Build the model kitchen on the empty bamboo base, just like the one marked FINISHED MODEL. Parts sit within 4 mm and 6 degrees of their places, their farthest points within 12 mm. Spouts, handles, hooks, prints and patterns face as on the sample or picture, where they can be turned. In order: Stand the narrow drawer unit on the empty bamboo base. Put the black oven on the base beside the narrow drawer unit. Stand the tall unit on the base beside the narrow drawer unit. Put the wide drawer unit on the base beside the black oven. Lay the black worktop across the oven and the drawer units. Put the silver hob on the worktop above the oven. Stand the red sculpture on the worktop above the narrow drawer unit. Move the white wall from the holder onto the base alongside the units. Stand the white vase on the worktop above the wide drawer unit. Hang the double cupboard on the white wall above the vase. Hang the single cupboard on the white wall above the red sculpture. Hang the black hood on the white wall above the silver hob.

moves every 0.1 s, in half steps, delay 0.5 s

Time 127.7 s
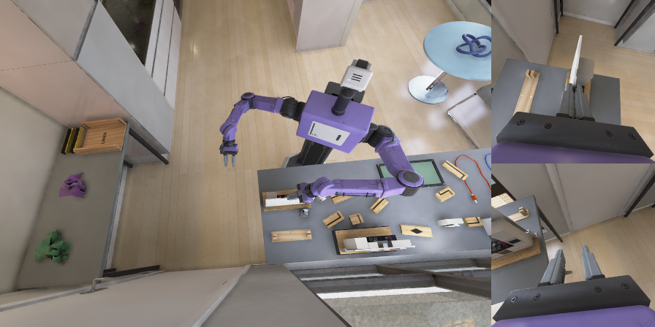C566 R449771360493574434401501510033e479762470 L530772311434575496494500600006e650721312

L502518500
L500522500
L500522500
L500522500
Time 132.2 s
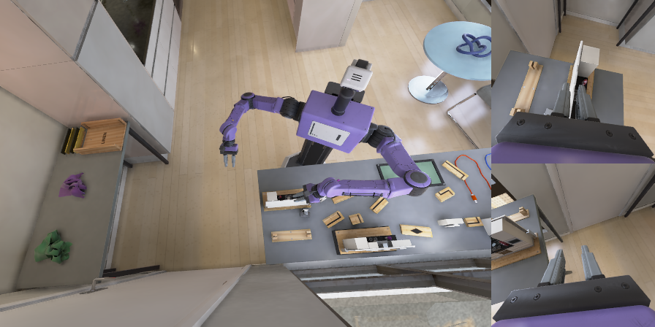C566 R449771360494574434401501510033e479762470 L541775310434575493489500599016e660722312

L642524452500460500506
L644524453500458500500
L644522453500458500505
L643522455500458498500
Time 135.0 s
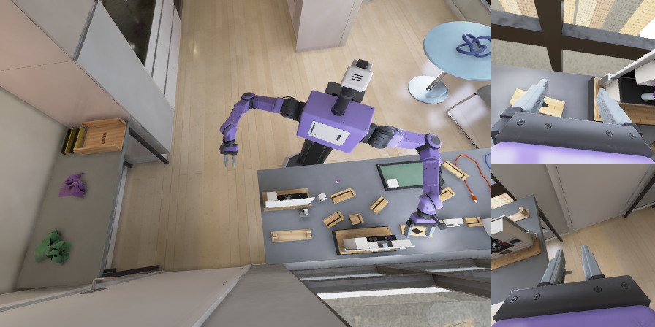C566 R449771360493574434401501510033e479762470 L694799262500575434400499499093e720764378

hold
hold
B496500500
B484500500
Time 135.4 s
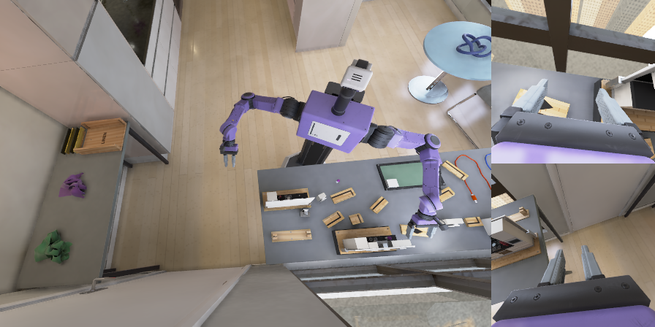C566 R449771360493574434401501510033e479762470 L697801261503574433400500496093e720764378

B468500500
B454500500
B447500501
B448500501
B456500501
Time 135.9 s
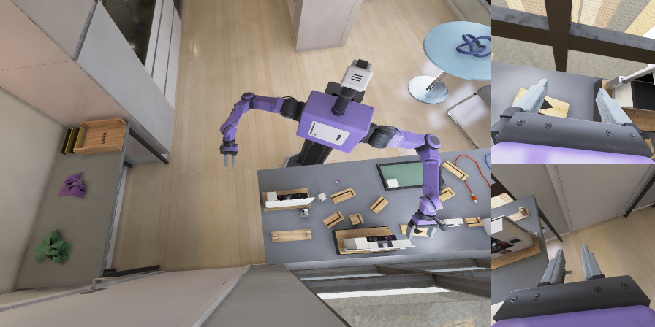C566 R449772361494575434401501510033e479762470 L698802262503575434400500496093e720764378

B469500500
B485500500
hold
hold
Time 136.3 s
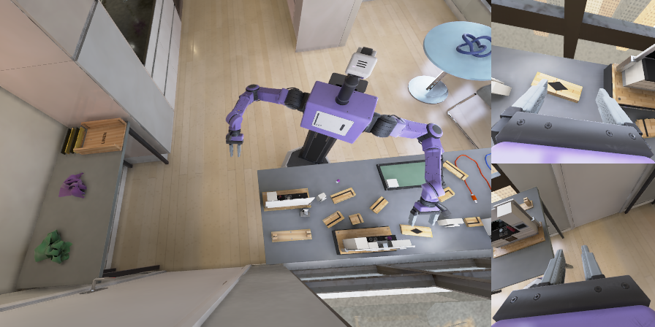C566 R459771379493574433401500510033e486762486 L707801280503574433400500496093e728764394

hold
hold
hold
hold
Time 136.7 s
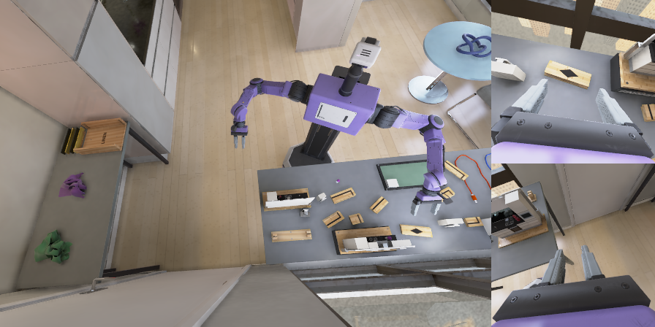C566 R464771389493574433401500510033e492762498 L712801291503574433400500496093e734764407

hold
hold
R523506493500494500500
R550514489500490500500
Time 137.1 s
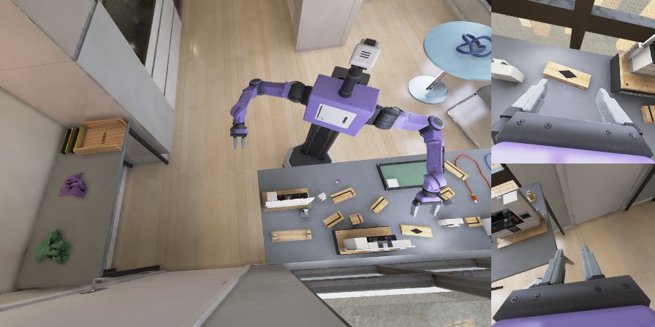C566 R463771388494574434401501510033e492762498 L711801289503574433400500496093e734764406

R588524479502482500500
R615532471502476500500
R632538467502472500500
R640540466502470500500
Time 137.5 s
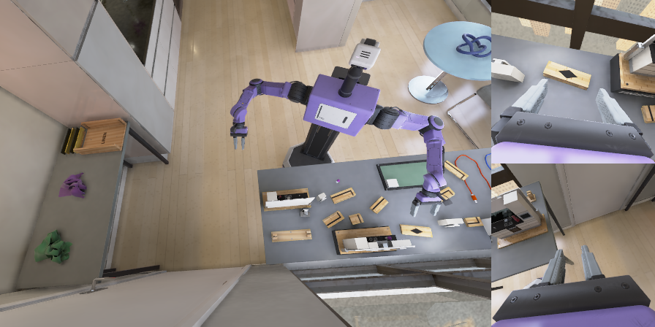C566 R463771388494575434401501510033e492762498 L711801289503575433400500496093e734764407

R642540467502468498500
R642540467502468498500
R642540467500468498500e475448474
R642540467500468500500e469424463
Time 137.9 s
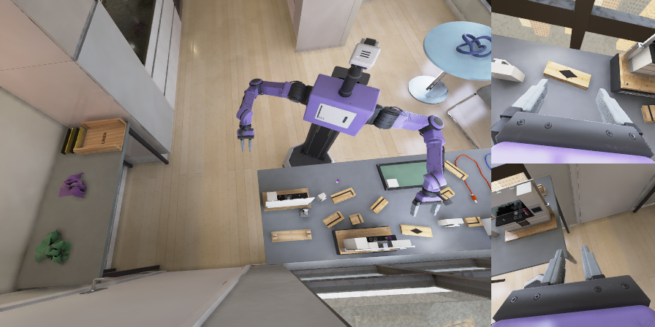C566 R477775385500575434400500501033e493763498 L711801290503574433400500496093e734764407

R644540467500468500500e461394446
R642540467502468500500
R642542467502470500500
R642542467502470500503
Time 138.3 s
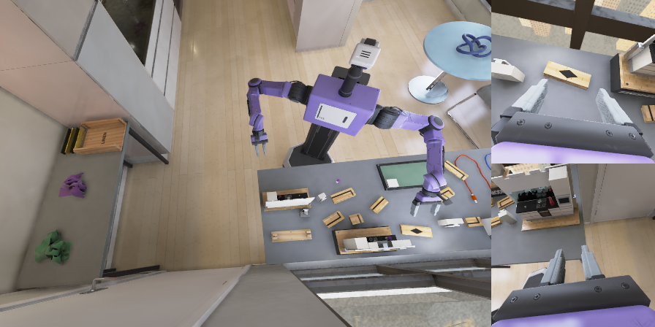C566 R499782379511576436401500484033e491760496 L711801290503574433400500496093e734764406

R641544469502468498500
R645542469500468498500
R646542467500468498500
R648540467500468498500
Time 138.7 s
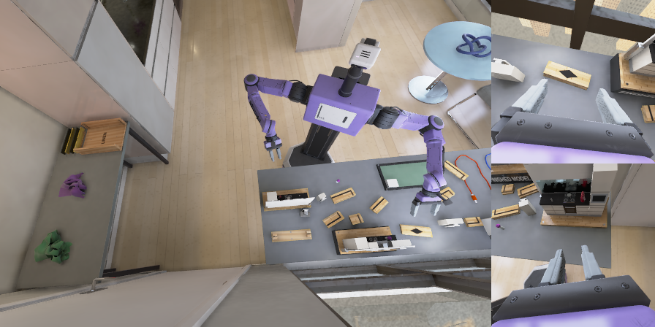C566 R521788374521577439406499467033e485745489 L711801290503574433400500496093e734764407

R648540467500466498500
R648540467500466500500
R646540467500468500500
R646538467500468500500
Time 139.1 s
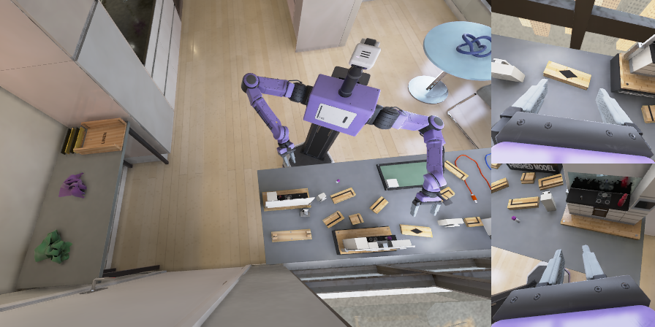C566 R543795368530577444412499452036e483723468 L711801289503574433400500496093e734764407

R644538467500468498500
R644538467500468500500
R644538467500468500500
R642538467500470500500
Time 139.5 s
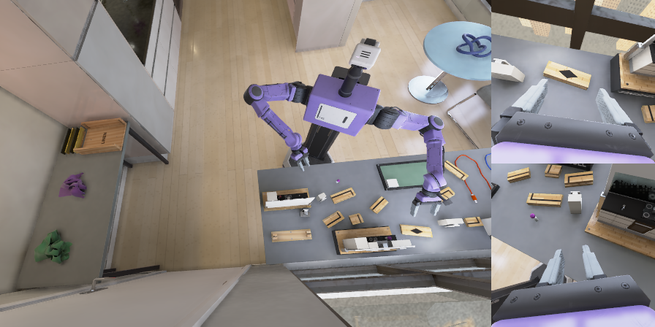C566 R566802363539578451422500437036e488717442 L711801289503575433400500496093e734764407

R633538469500472500500
R617536471498476500500
R586530477498484500500
R555524483
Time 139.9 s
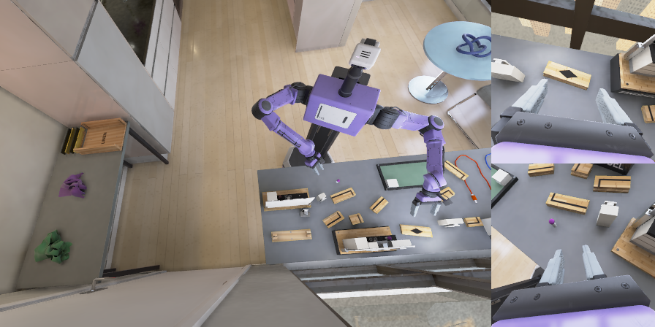C566 R589808358546579460434500425036e499720419 L711801289503575433400500496093e734764407

R528516488
R513512492
hold
hold
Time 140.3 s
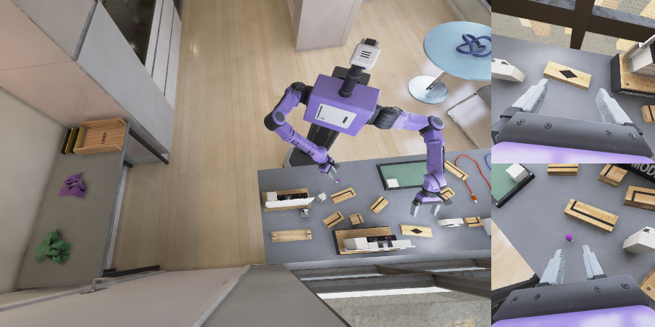C566 R609815354552579467446500416036e515725404 L711801289503575433400500496093e734764406

hold
hold
R509518495500498500500
R518536488
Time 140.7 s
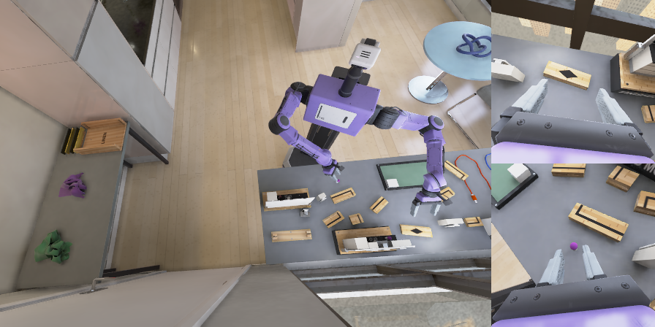C566 R614817352552579468448500415036e521728399 L711801289503575433400500496093e734764406

R529556482
R531562478
R529556482
R522542487
R513526492
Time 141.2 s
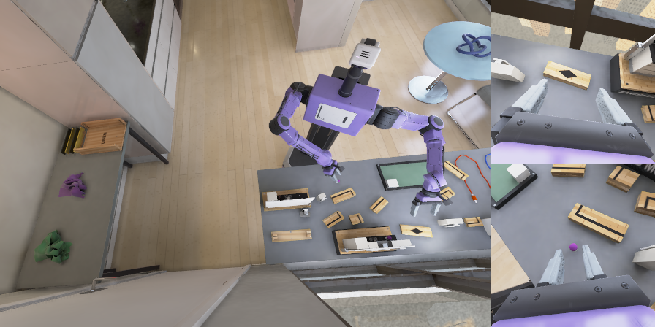C566 R615819352553579468448500414036e522729399 L711801290503574433400500496093e734764407

R507516495
hold
hold
hold
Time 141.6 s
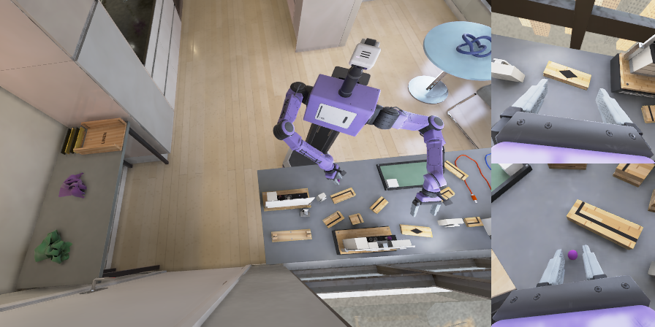C566 R620828349553579469449500414036e527736395 L711801289503575433400500496093e734764407

hold
R502500502500500500464
hold
hold
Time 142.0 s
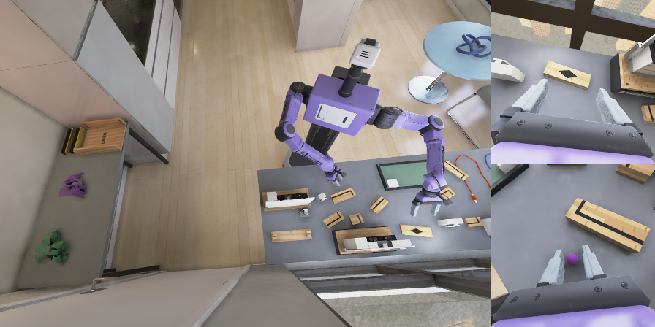C566 R621831348553579468449500414036e529740394 L711801289503575433400500496093e734764407

R500500500
R500496500 L504500501
R500476500 L522502501
R496452499 L546506500
R479428493500508500500 L581512501502500500500
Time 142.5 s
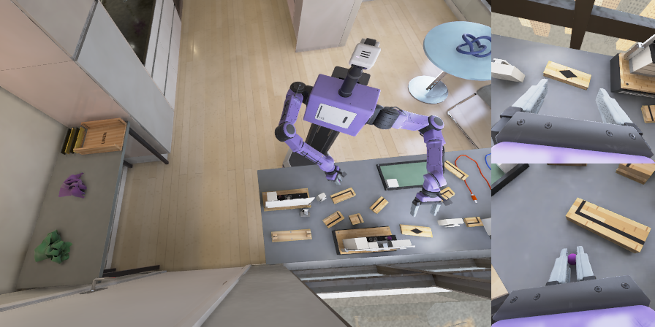C566 R621831348553579468449500414016e529740394 L711801289503575433400500496093e734764407

R460416484500520500500 L609516502
R434424477500532498500 L627518503
R415442470500540498500 L635518504502500500500
R404456467500546500500 L637518502
R398466464500550500500 L635518502502500498500
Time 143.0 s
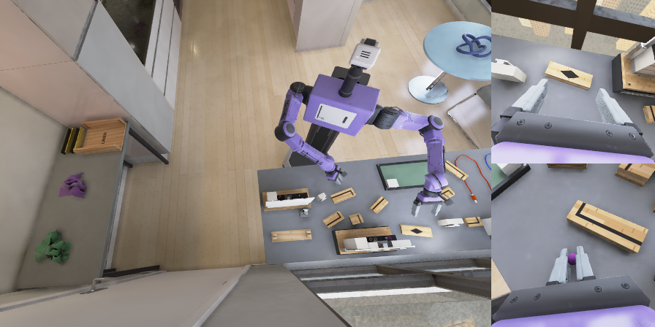C566 R621828348553579468449500414016e529738395 L714802289503575433400500496093e734764407

R398466464500550500500 L627516501502500498500
R396468464500550500500 L613516501
R396468464500550500500 L587512502
R394468466500550500500 L558508502
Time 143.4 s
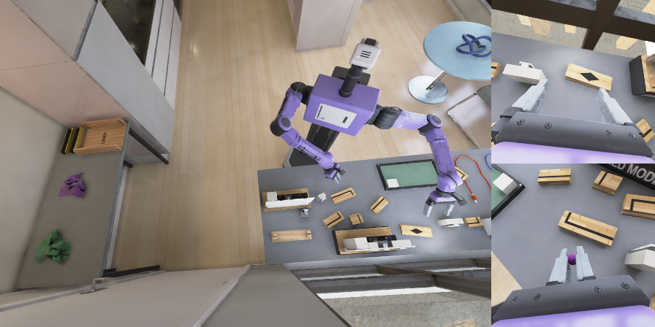C566 R613816345548579461437500422016e522730399 L732805290502575434400500496093e733765410

R394468466500550500500 L534504501
R393468468500550500500 L520502501
R395468468500550502500
R395468468500550502500
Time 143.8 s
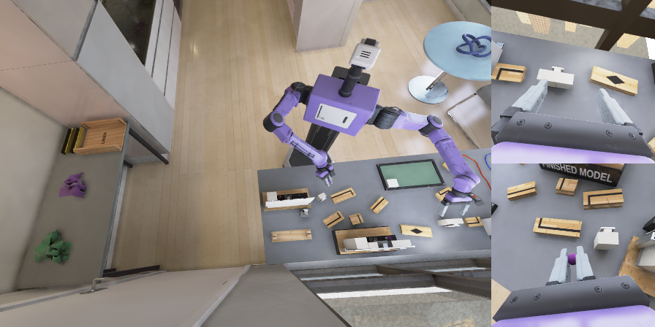C566 R596811339536579450419501442016e513728404 L753807290502576435400500497093e733765407

R395468468500550502500
R395470468500550500500
R405484473500546500500
R420500477500538500500
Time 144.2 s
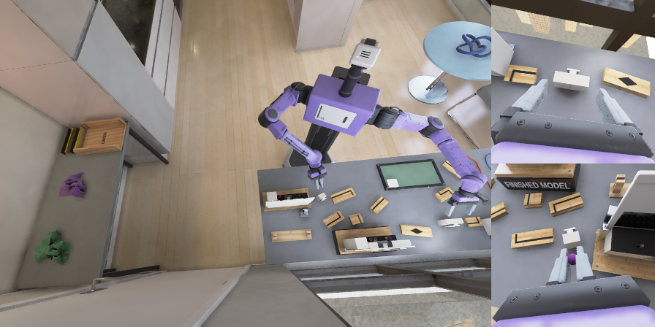C566 R579806333522579442406501466016e507725410 L761809290502576435400500496093e733765405

R446514485500526500500
R471522492
R488522498
R498516500
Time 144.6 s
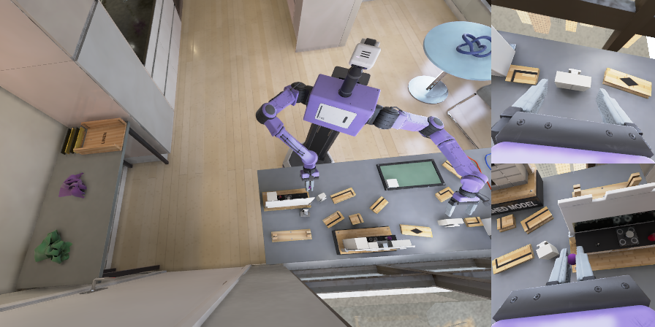C566 R563800328504579438400500493016e504722413 L761809290503576435400500496093e733765405

R500510502
hold
hold
R500500500
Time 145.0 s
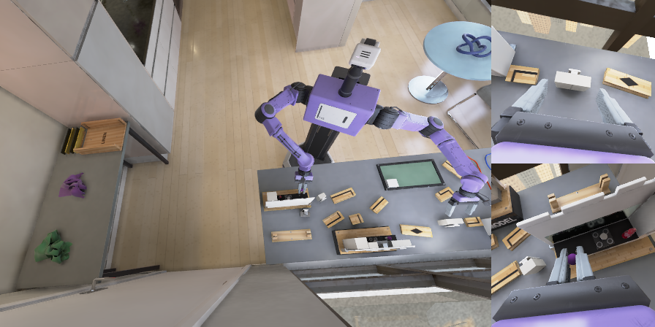C566 R552801325494579439401501510016e503723414 L761809290503576435400500496093e733765405

hold
hold
R500500498
R499500494
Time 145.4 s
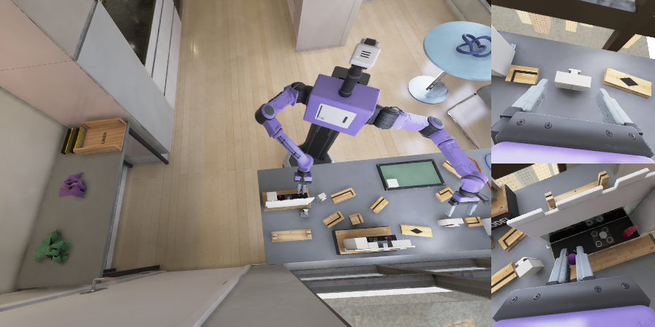C566 R552804325494579439401501511016e503724413 L761809290503576435400500496093e733765405

R497502490
R498504486500500502500
R496504485
R496504485
R496504485
R496504485
R498504488
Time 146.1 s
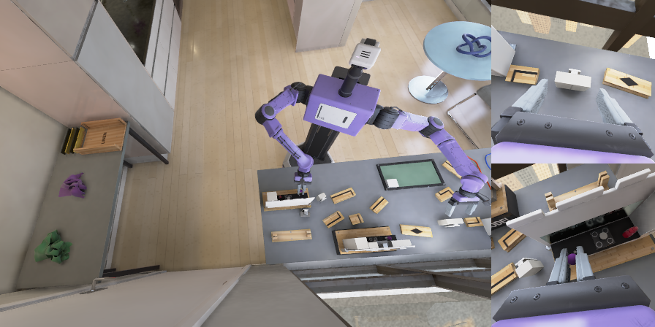C566 R552804324494579439401501511016e504724413 L761809290503576435400500496093e733765405

R499508492
R499512496
R500514500
R500514500
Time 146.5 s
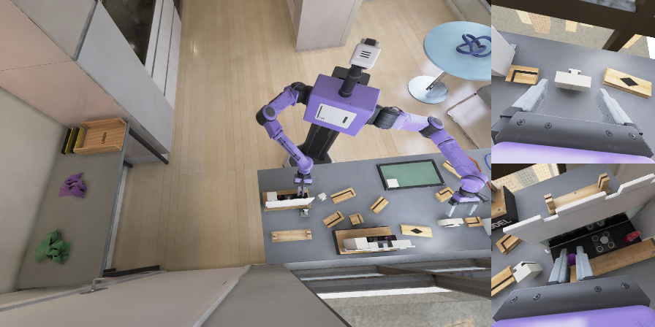C566 R551804322493579439401500511016e505725412 L761809290503576435400500496093e733765405

R500514500
R500516500
R500518500
R500518500
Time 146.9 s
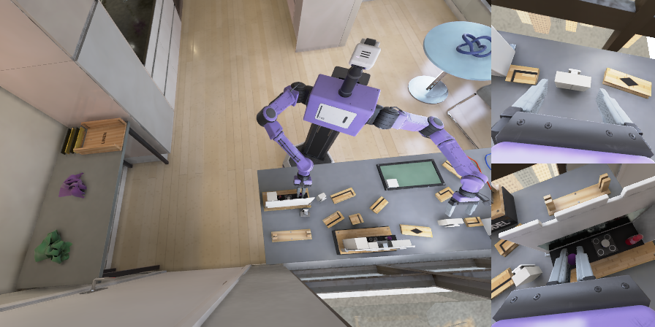C566 R551806320493579439401500511016e505726411 L761809290503576435400500496093e733765405

R500518500
R500518500
R500524502
R500502500
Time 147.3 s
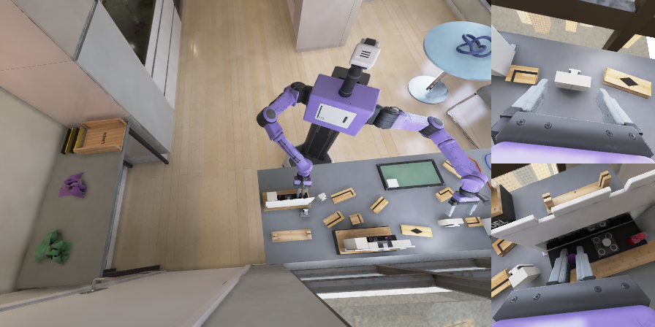C566 R551808320493579439401500511016e505727410 L761809290503576435400500496093e733765405

hold
hold
hold
hold
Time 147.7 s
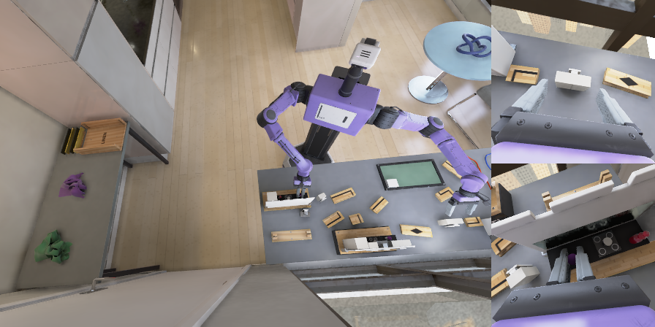C566 R551809320493578438401500511016e506728410 L761808290503576435400500496093e733764405

hold
L500518488
L499536478
L501556466
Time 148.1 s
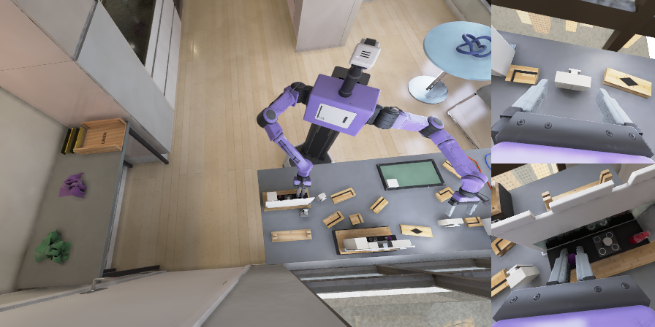C566 R551809320493578438401500511016e505728410 L761809290503576435400500496093e733765405

L501562460
L503556464
L502542472
L500526484
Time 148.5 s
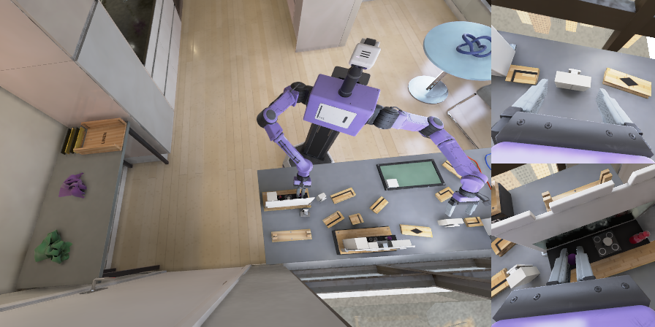C566 R551809320493578438401500511016e506728410 L761809290503576435400500496093e733765405

L499516492
hold
L500504498
hold
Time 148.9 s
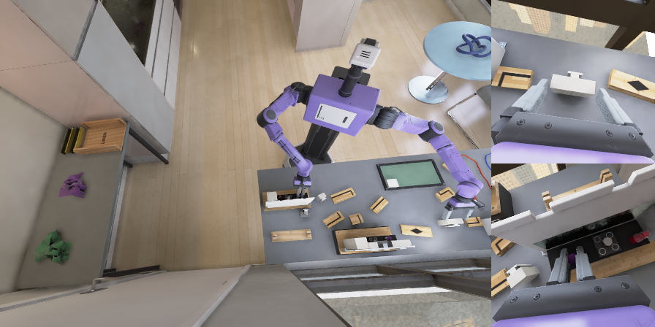C566 R551809320493579439401500511016e506728410 L761818284502576436400500496093e732766398

hold
hold
R500502500502500500512 L500498500500500500460
L500498500500500500460
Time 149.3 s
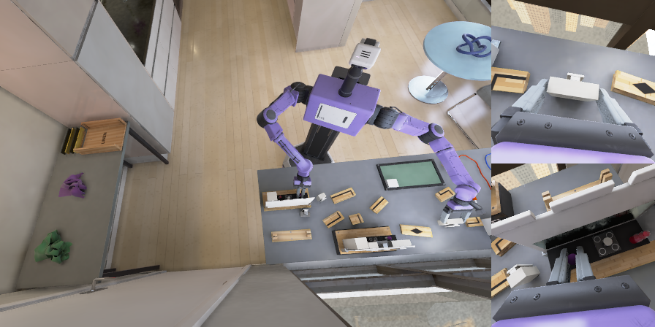C566 R551809320493579439401500511016e506728410 L761822282503576435400500496093e732766395

R498500500 L500500500500500500460
R498498500 L500500500500500500490
R499486506 L498486500500500500490
R500464514 L498462500500500500490
R499438526 L486432500
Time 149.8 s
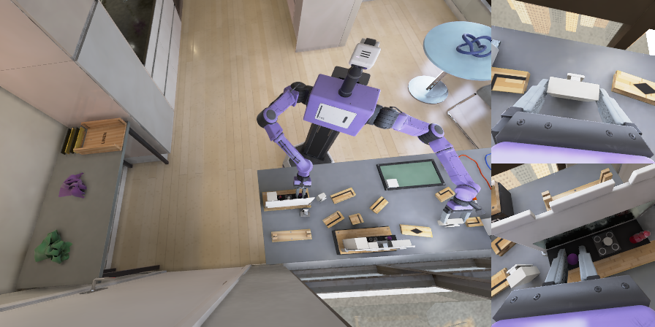C566 R551809320493579439401500511028e506728410 L762822282503576435400500496084e732766395

R492418541 L466408501500500500500
R467422554498500500500 L435398501
R431448563 L407402502
R398478569498500500500 L383420500
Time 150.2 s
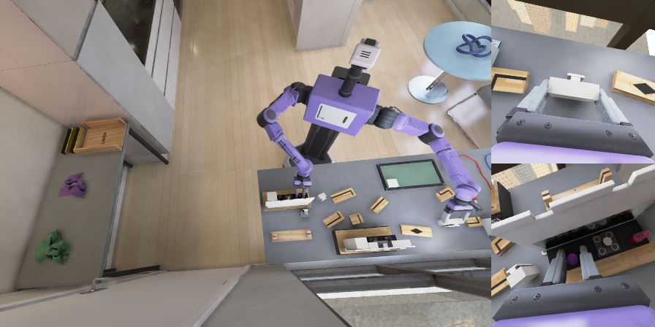C566 R551808320493579439401499511028e506728410 L762821282503576435400500496084e732766395

R378500570498500500500 L367440502
R372510570496500499500 L358458503
R372514570 L354468505
R372512570 L354472507
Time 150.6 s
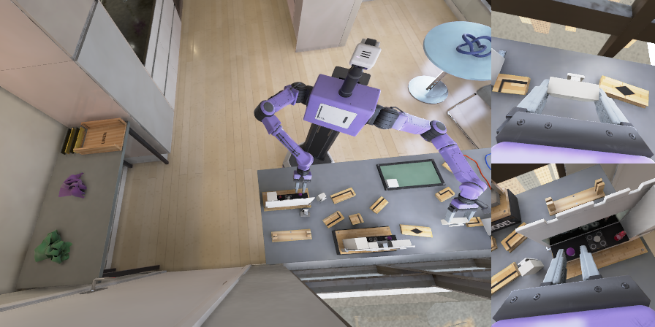C566 R549797327493579439401499511028e502721416 L756807282503576436400500496084e733763398

R371514572498500500500 L354474509500500502500
R369514571 L353474511
R369514571496502499500 L353474511
R372514570 L353472513500500500500
